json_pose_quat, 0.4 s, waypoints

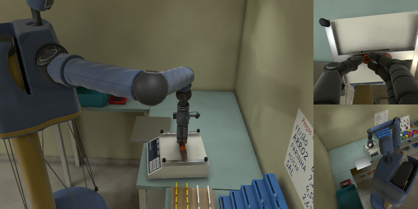R 605 -480 129, 1 0 -100, -54 -84 -1, 11, tips 0 -19 176, 15 15 177, -15 16 177. Base. Camera -79 -1553 1048, 39 78 -49, 89 -45 -1
{"arm": {"position": [0.605, -0.480, 0.129], "rotation": [0.002, -0.959, 0.283, -0.002], "gripper": 0.011, "thumb": [0.000, -0.019, 0.176], "index": [0.015, 0.015, 0.177], "middle": [-0.015, 0.016, 0.177]}, "base": [0.000, 0.000, 0.000]}

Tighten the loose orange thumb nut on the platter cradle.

{"arm": {"position": [0.607, -0.481, 0.129], "rotation": [0.002, -0.772, 0.635, -0.002], "gripper": 0.000, "thumb": [0.000, -0.009, 0.173], "index": [0.015, 0.010, 0.175], "middle": [-0.015, 0.011, 0.175]}}
